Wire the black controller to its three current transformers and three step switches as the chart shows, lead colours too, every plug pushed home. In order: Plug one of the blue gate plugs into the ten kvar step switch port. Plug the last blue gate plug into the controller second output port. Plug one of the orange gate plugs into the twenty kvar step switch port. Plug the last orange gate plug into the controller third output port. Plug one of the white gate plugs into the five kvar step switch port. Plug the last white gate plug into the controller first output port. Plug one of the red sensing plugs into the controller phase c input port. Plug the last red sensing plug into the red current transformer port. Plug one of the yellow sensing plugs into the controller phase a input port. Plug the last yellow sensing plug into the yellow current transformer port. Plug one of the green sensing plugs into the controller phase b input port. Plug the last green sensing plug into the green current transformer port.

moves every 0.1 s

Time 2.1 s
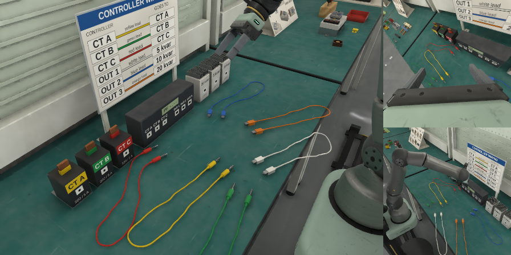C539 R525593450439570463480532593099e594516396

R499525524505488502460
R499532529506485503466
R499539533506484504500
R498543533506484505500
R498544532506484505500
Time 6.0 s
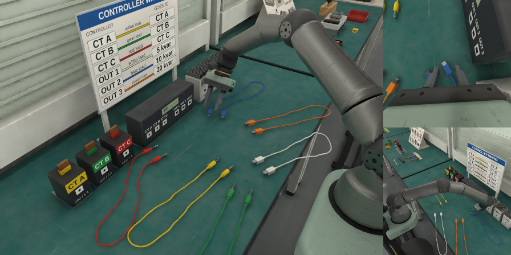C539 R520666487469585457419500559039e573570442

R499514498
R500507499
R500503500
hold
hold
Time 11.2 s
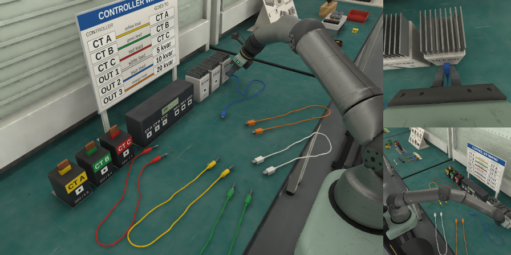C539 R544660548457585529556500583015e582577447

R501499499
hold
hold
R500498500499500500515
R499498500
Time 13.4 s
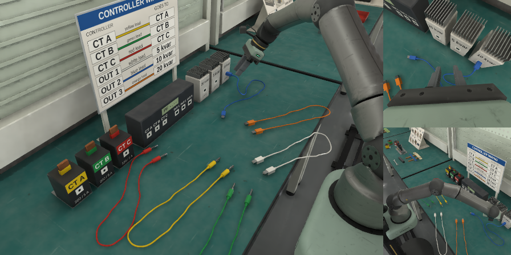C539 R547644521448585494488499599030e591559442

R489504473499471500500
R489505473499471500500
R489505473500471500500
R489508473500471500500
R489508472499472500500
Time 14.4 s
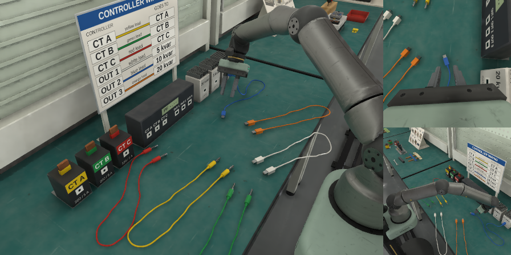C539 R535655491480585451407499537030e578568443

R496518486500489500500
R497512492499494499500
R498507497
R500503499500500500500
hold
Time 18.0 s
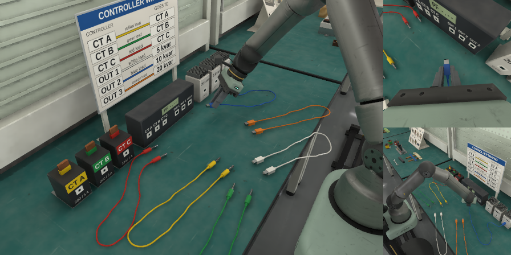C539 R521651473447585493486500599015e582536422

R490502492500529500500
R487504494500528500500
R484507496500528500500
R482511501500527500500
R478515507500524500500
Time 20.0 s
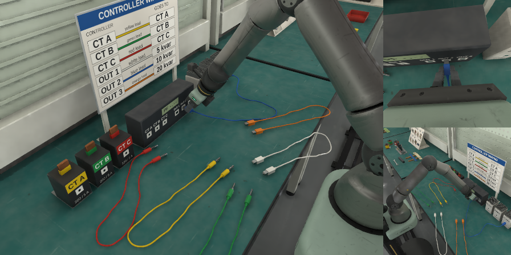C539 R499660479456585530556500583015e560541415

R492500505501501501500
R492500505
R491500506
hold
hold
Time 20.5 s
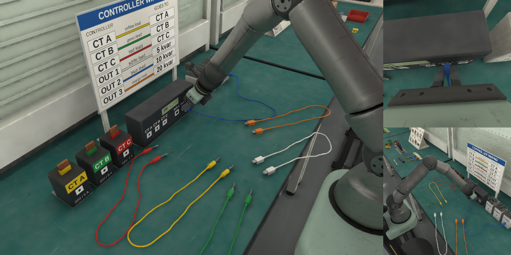C539 R497660480456585530557500582015e557542414

R498500501
R500500499500500500500
R501500499
hold
hold
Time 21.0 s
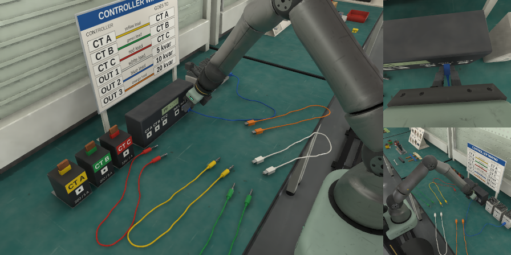C539 R497660480456585530557500582015e558542414

R500500499500499500515
R500500500
hold
hold
R500500500
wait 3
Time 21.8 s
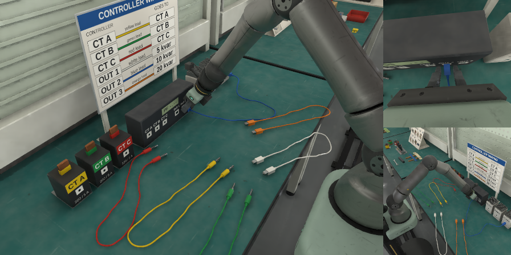C539 R497660480456585530556500583030e558542414

R506491496
R513481492
R525474487500497500500
R536473485500493500500
R548476487500485500500
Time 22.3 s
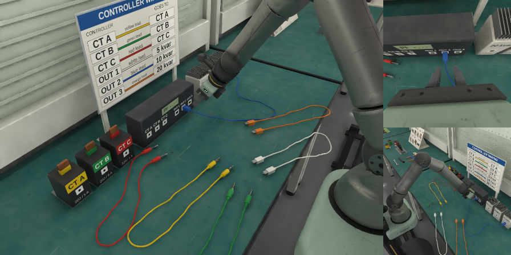C539 R510648474454584527549499587030e568532409

R556483491499477500500
R560492496499472500500
R561500498499470500500
R561508499499468500500
R560514500499468500500
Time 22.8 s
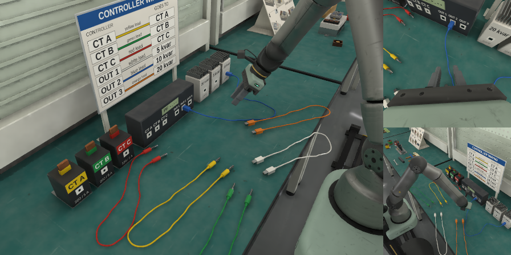C539 R543647472447585499496499600030e587528414

R555520500499471500500
R546524499500475500500
R531526499500482500500
R516524498499489499500
R506517498
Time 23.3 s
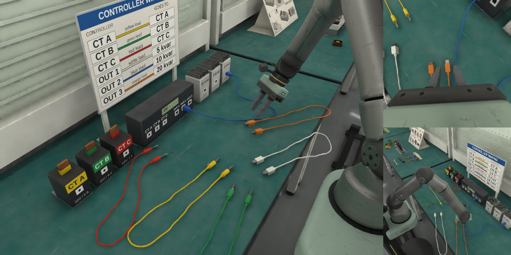C539 R561659471451585480462500593030e594538427

R501508499500499500500
R500503500
hold
hold
hold
R493500497500500500492
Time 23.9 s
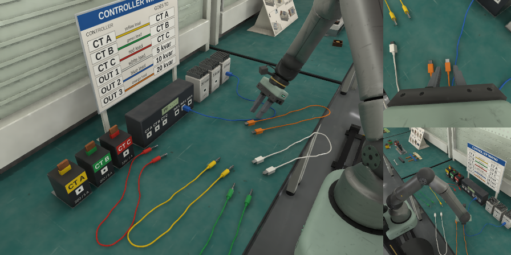C539 R561661471451585480462500593030e594539429

R486502495
R482509493500501500500
R482515493
R488517496
R496517499
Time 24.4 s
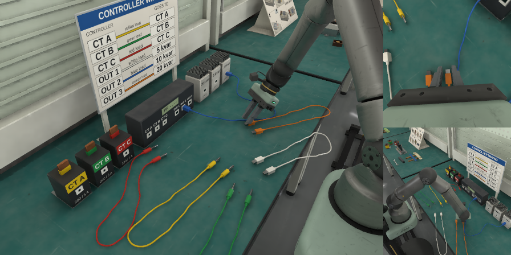C539 R552666468450585480463500593022e591542430

R501513500
R501506501
R504502502
R508501503
R510500504
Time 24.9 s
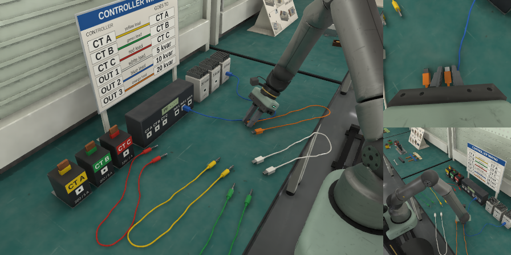C539 R554670469450584480463500593022e592544432

R511500504
R509500503
R505500502
R502500501
hold
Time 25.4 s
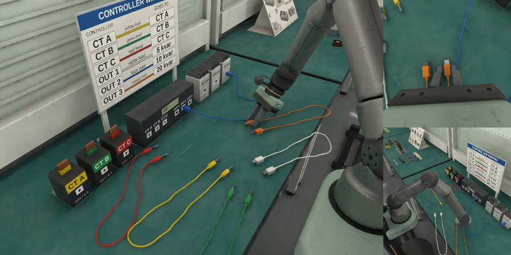C539 R558670471450585480463500593022e593545433

hold
hold
R500500500500500499478
hold
hold
hold
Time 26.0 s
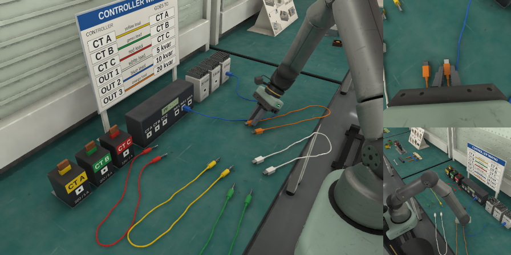C539 R558670471451585480463500593015e593544433

R499494501500501500500
R498484502500502500500
R495474507500507500500
R490467515500515500500
R484468522500521501500
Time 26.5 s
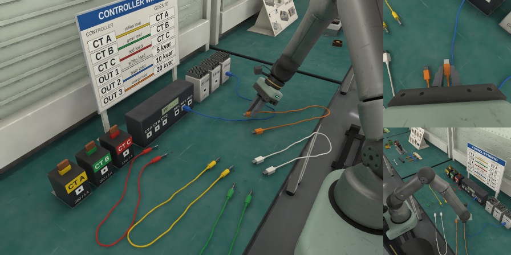C539 R556659474449585486475500597015e592538427

R480475527500526501500
R479484529500529500500
R478491530501530500500
R475499532501530500500
R471507534501530500500
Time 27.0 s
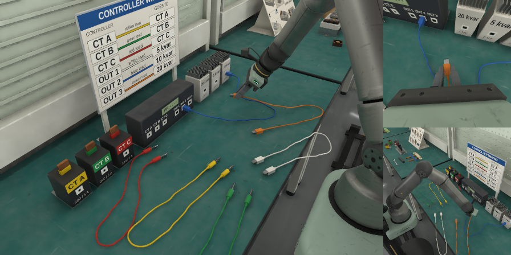C539 R544652490449585515528500596015e585535422

R467513533501525500500
R466517530500518500500
R469516525500511500500
R474512519501506500500
R482507513
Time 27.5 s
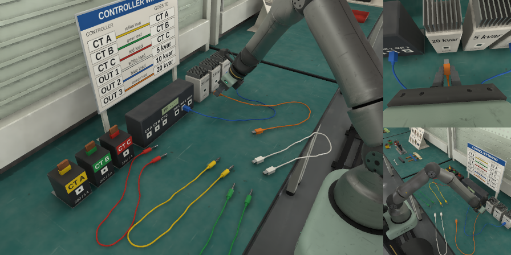C539 R527659505456585529556500583015e571545426

R490503507
R496501503
hold
hold
hold
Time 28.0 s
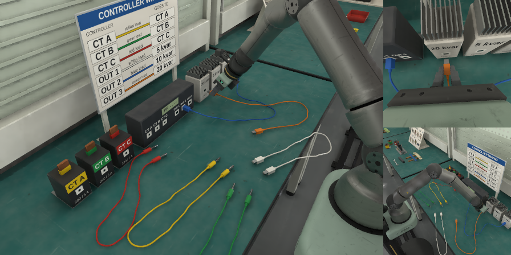C539 R524660507456584530556500583015e569547427

R497500502
R494500504
R493500504
R494500504
R495500505
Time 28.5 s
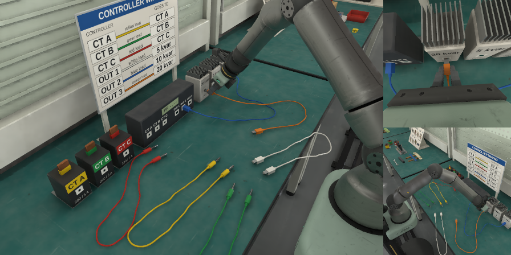C539 R521660509456585530556500583015e567549427

R494500505
R493500504
R492499505
R491499506501500501500
R491499506
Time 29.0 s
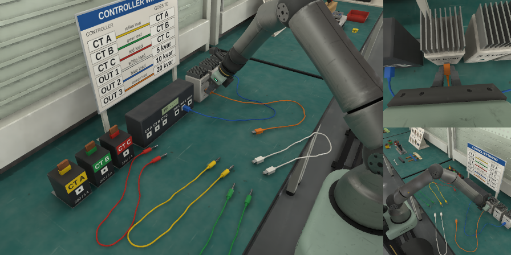C539 R519660511456585529556500583015e564551427

hold
hold
hold
R498499501
R500499499
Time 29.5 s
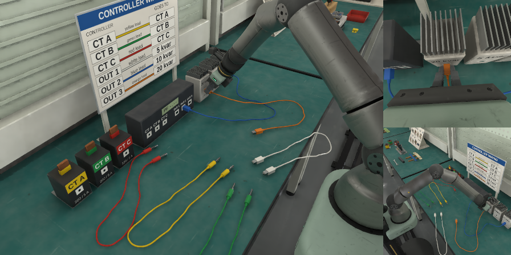C539 R518660511456585530556500583015e564552428

R501499499500500500500
hold
R501499499500500500500
hold
R500499499500500500515
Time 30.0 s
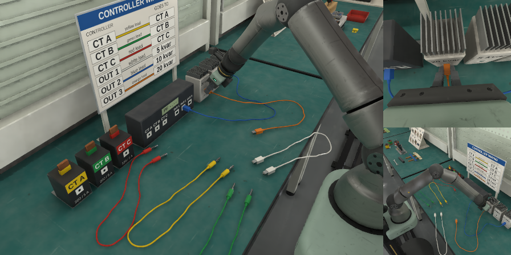C539 R518660511456585530556500583017e564551427

hold
R500500500
hold
hold
hold
R504492497
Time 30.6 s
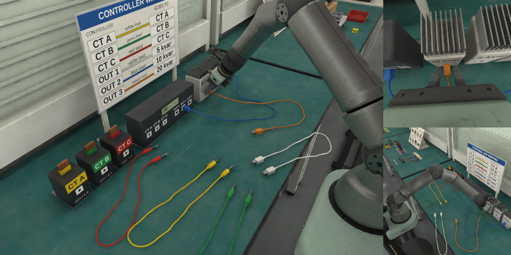C539 R518660511456585530556500583030e564551427

R510483492
R519476486500498500500
R526474480500495500500
R533477472500490500500
R536482465500485500500
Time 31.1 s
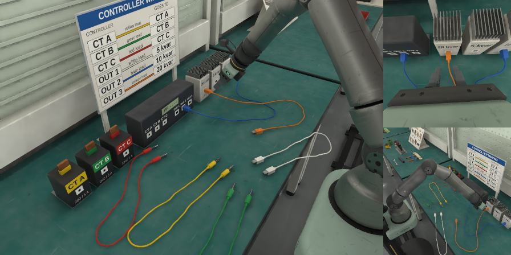C539 R530648502454584527550499587030e574538421

R537488461499479500500
R538494459499475500500
R538501458499473500500
R537505457499472500500
R536511457499472500500
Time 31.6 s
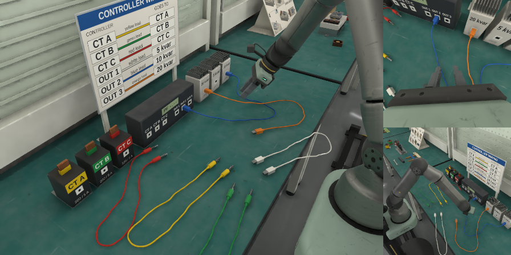C539 R550645479447585504506499600030e590529416

R535516458499473499500
R531521462499476499500
R524524468499480500500
R515524478499486500500
R507521486500492500500
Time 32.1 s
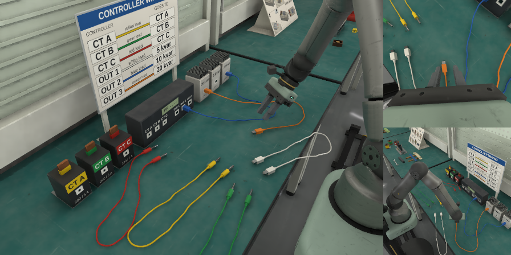C539 R565656461450585482467500594030e596531421

R502514493500496500500
R501507498
R500503500
hold
hold
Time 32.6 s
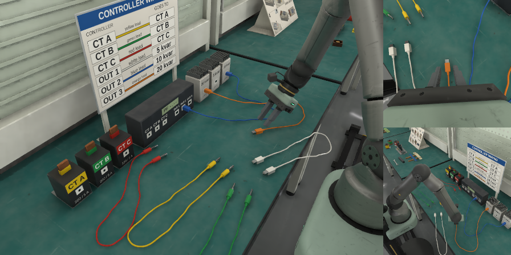C539 R565660459450585481463500593030e596534423

R497507499
R494515498
R495519497
R497519498
R498513499
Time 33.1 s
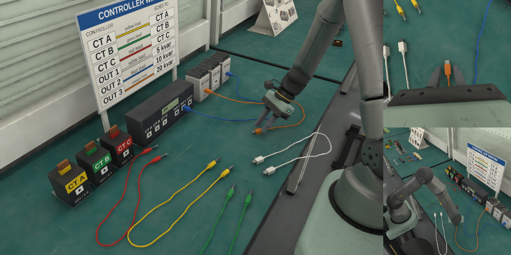C539 R563668458450585480463500593030e595538428

R499507500
R500503500
hold
hold
hold
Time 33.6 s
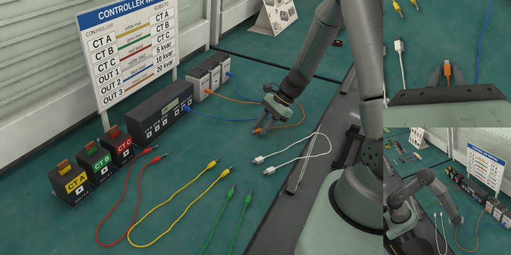C539 R563670458450585481463500593030e595539429

R500500500500500500470
hold
hold
hold
R499494500
R498484501500501499500
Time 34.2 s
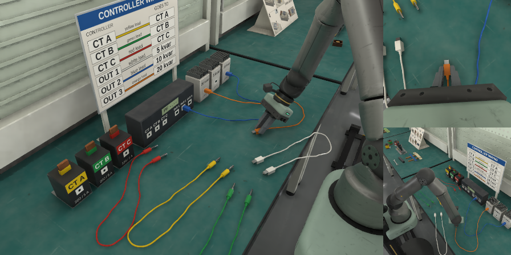C539 R563669458450585481463500593015e595539428

R490474504500507499500
R477466509500514500500
R466467514500521500500
R458474517500527501500
R454483518500530501500
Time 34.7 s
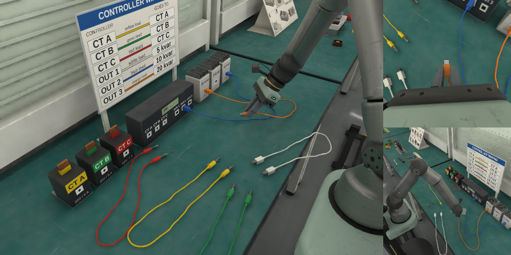C539 R549653464447585497494500600015e590529416

R453491519500531500500
R452500521501530500500
R450508523501529500500
R451514525501525500500
R456518524501518500500
